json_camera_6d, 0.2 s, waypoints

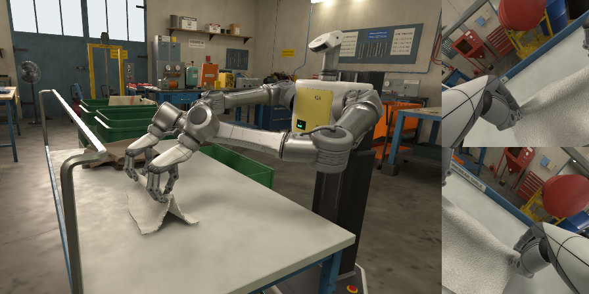R -277 100 997, -5 96 26, -84 10 -53, 4, tips 18 45 132, 20 65 136, 6 64 135, -11 59 132. L -160 133 804, -5 97 25, 84 -9 53, 2, tips 18 -45 132, 18 -63 136, 5 -61 135, -11 -56 131. Base. Camera 1236, 4 -96 -26
{"right": {"position": [-0.277, 0.100, 0.997], "rotation": [0.536, 0.243, -0.809, -0.843, 0.100, -0.528], "gripper": 0.004, "thumb": [0.018, 0.045, 0.132], "index": [0.020, 0.065, 0.136], "middle": [0.006, 0.064, 0.135], "ring": [-0.011, 0.059, 0.132]}, "left": {"position": [-0.160, 0.133, 0.804], "rotation": [-0.535, -0.240, 0.810, 0.843, -0.093, 0.529], "gripper": 0.002, "thumb": [0.018, -0.045, 0.132], "index": [0.018, -0.063, 0.136], "middle": [0.005, -0.061, 0.135], "ring": [-0.011, -0.056, 0.131]}, "base": [0.000, 0.000, 0.000]}

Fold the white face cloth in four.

{"right": {"position": [-0.275, 0.085, 0.994], "rotation": [0.530, 0.251, -0.810, -0.846, 0.090, -0.526], "gripper": 0.000, "thumb": [0.021, 0.072, 0.118], "index": [0.022, 0.042, 0.126], "middle": [0.006, 0.054, 0.130], "ring": [-0.012, 0.060, 0.131]}, "left": {"position": [-0.158, 0.118, 0.801], "rotation": [-0.546, -0.242, 0.802, 0.836, -0.093, 0.541], "gripper": 0.000, "thumb": [0.021, -0.075, 0.116], "index": [0.021, -0.040, 0.126], "middle": [0.006, -0.051, 0.130], "ring": [-0.011, -0.056, 0.131]}, "base": [0.000, 0.000, 0.000]}
